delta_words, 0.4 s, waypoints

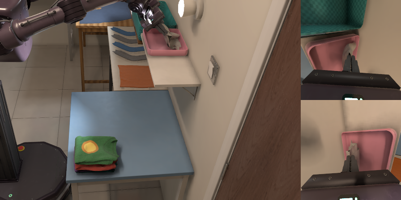R 136 712 1412, 70 70 15, -70 71 -10, 2. L 122 710 1517, 72 69 -12, 70 -71 10, 2. Base. Camera 1203, 6 63 77, 100 -9 0

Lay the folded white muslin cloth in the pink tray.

R left 22 down 21 near 3 tipnear 1 tipleft 8 open 1 L left 23 down 22 near 2 tipnear 1 tipleft 8 open 1 B500500500
